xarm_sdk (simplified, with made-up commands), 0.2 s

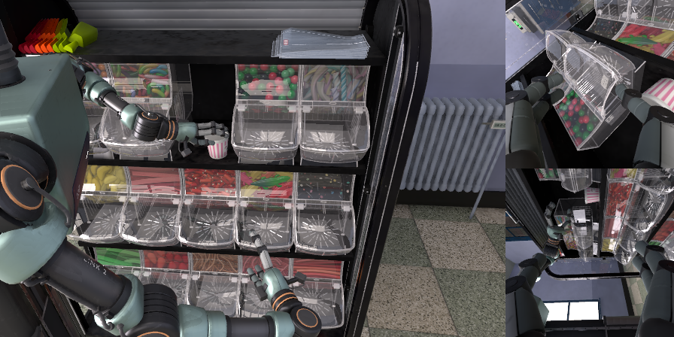R 468 -25 68, -17 99 0, 1 0 -100, 118, tips 0 -68 145, 12 67 147, -12 67 147. L 453 377 205, 89 19 -40, -44 58 -69, 69, tips 0 44 146, 12 -43 146, -12 -43 147. Camera 307 -654 767, 21 81 -55, 97 -26 -2
right.set_servo_cartesian([467.9, -24.5, 67.6, -90.0, -0.3, 9.7])
right.set_gripper_position(796)
right.move_thumb(0.0, -68.2, 145.3)
right.move_index(11.5, 66.7, 146.7)
right.move_middle(-11.5, 67.1, 146.7)
left.set_servo_cartesian([452.5, 377.1, 204.8, -120.3, 36.9, -97.1])
left.set_gripper_position(467)
left.move_thumb(0.0, 43.6, 145.5)
left.move_index(11.5, -42.6, 146.4)
left.move_middle(-11.5, -43.0, 146.9)

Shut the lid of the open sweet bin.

right.set_servo_cartesian([468.1, -24.3, 67.7, -89.9, -0.3, 9.7])
right.set_gripper_position(793)
right.move_thumb(0.0, -67.4, 145.3)
right.move_middle(-11.5, 67.1, 146.8)
left.set_servo_cartesian([449.3, 369.5, 207.7, -119.8, 36.6, -97.5])
left.set_gripper_position(471)
left.move_thumb(0.0, 44.2, 145.5)
left.move_index(11.5, -43.2, 146.7)
left.move_middle(-11.5, -43.3, 146.9)
